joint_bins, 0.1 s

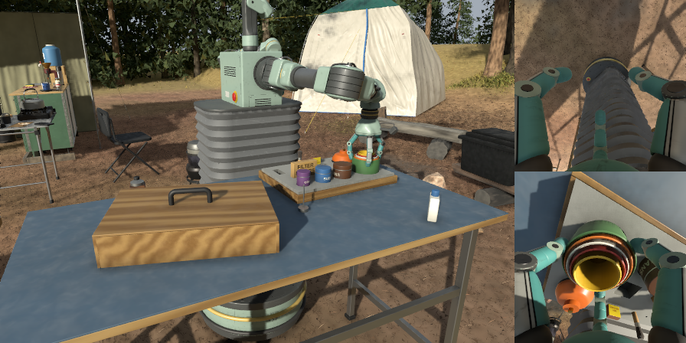R joints 72 90 -85 130 -127 95 13, 301 -423 82, 0 1 -100, -100 2 0, 90, tips 0 -54 147, 45 26 147, -47 26 147. L joints 114 83 -93 133 -121 129 -12, 303 385 241, 0 1 -100, 96 -28 0, 85, tips 0 51 147, 44 -26 146, -44 -25 147. Torso joints 356. Base. Camera -547 -1443 462, 36 88 -32, 92 -38 -2

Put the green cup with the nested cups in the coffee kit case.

127 127 127 128 127 127 130 135 128 128 128 128 128 128 128 128 128 128 128 128 128 128 128 128 154 128 128 128 128 128 128 128 128 128 128 128 128 128
